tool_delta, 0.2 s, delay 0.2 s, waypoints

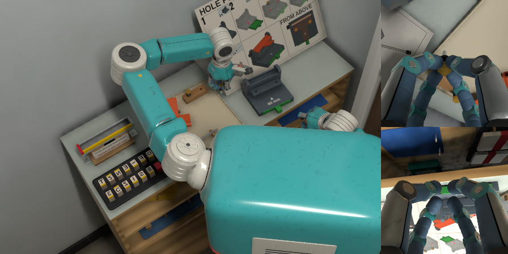R 252 1371 927, -31 73 62, -83 -52 21, 14, tips 0 -14 123, 14 0 124, 0 14 123, -13 0 123. L -12 1323 1048, -3 100 6, 45 7 -89, 10, tips 0 11 123, 11 0 123, 0 -12 123, -12 0 123. Base. Camera 1415, -7 83 56, 100 9 0

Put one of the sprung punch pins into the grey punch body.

R500501500500500500501i500500500m500500500r500500500 L566568487511501500490t500487492i482500489m500518488r518500488 B500500500
